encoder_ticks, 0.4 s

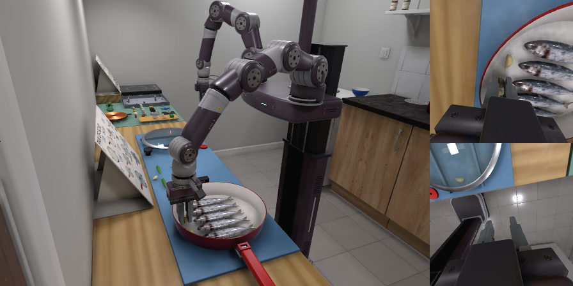R joints 60 20 39 105 0 16 -60, 219 -462 171, 0 1 -100, -1 -100 -1, 35. L joints 15 71 23 45 0 41 -105, 552 321 44, 0 0 -100, -100 -1 0, 15. Torso joints 871. Base. Camera 730 982 577, -35 -85 -39, -93 37 2
2732,2275,2492,3244,2051,2232,1366,35,2222,2853,2313,2562,2052,2513,856,15,871,0,0,2048

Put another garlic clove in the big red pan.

2732,2275,2492,3244,2050,2232,1368,35,2219,2868,2309,2553,2050,2509,861,12,871,0,0,2048
